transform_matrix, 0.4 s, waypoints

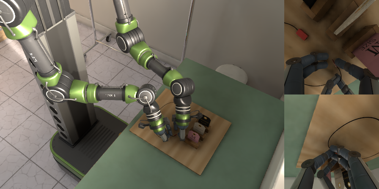R 547 -13 857, 31 30 -90, -59 80 6, 0, tips 0 -3 144, 12 4 146, -12 3 146. L 576 36 840, 0 0 -100, 63 -77 0, 14, tips 0 16 129, 12 -15 130, -12 -15 131. Base. Camera 786 -572 1865, -35 52 -78, 82 58 1
right matrix: -0.743 -0.592 0.312 0.547 -0.516 0.803 0.297 -0.013 -0.426 0.059 -0.903 0.857; gripper: 0.000; thumb: 0.000 -0.003 0.144; index: 0.012 0.004 0.146; middle: -0.012 0.003 0.146
left matrix: 0.774 0.633 0.000 0.576 0.633 -0.774 0.002 0.036 0.001 -0.002 -1.000 0.840; gripper: 0.014; thumb: 0.000 0.016 0.129; index: 0.012 -0.015 0.130; middle: -0.012 -0.015 0.131
base: 0.000 0.000 0.000

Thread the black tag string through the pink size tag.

right matrix: -0.740 -0.596 0.311 0.546 -0.520 0.801 0.298 -0.013 -0.427 0.058 -0.903 0.857; thumb: 0.000 0.007 0.139; index: 0.012 -0.004 0.142; middle: -0.012 -0.004 0.142
left matrix: 0.771 0.637 0.004 0.572 0.637 -0.771 0.002 0.058 0.005 0.001 -1.000 0.910; gripper: 0.013; middle: -0.012 -0.016 0.131
base: 0.001 0.001 0.000
